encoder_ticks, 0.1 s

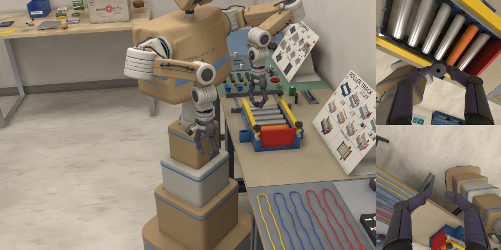R joints 118 48 -123 119 -70 10 -12, 341 -329 185, 0 0 -100, -98 18 0, 27, tips 0 -22 146, 0 21 147. L joints 107 14 -111 132 -68 1 10, 258 148 156, 1 0 -100, 97 -26 1, 25, tips 0 21 145, 0 -20 146. Torso joints 574. Base. Camera 1089 -1250 995, -58 64 -50, 76 64 -5
3389,2592,644,3401,1247,2158,1911,27,0,-22,146,0,21,147,3261,2213,789,3550,1276,2054,2163,25,0,21,145,0,-20,146,574,0,0,2048

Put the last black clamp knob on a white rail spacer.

3388,2591,644,3400,1248,2157,1911,27,0,-22,146,0,22,147,3254,2178,805,3560,1276,2054,2218,11,0,3,138,0,8,133,575,0,0,2048
